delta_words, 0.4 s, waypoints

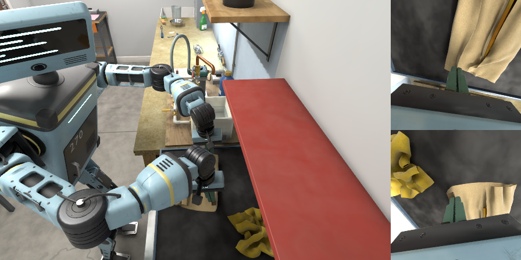R 58 695 420, 21 98 1, -98 21 5, 2. L 66 697 631, 18 98 1, -98 18 6, 1. Base. Camera 746, 0 67 74, 100 0 0

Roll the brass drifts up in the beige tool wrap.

R left 28 up 23 away 6 tipaway 0 close 1 L left 20 up 21 away 5 tipaway 1 cw 2 tipright 4 close 1 B500500500
